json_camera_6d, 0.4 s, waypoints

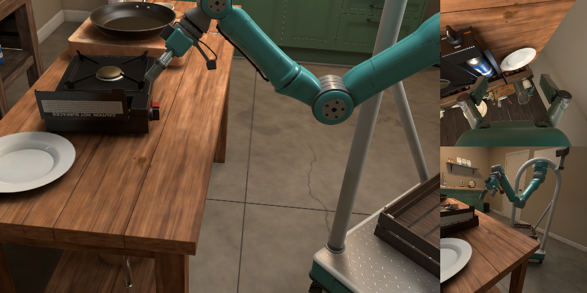R -168 -166 1161, -66 74 16, 5 25 -97, 96. Camera 729, 4 -82 -56
{"arm": {"position": [-0.168, -0.166, 1.161], "rotation": [0.751, 0.629, 0.204, 0.051, 0.252, -0.966], "gripper": 0.096}}

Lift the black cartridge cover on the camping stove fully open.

{"done": true}
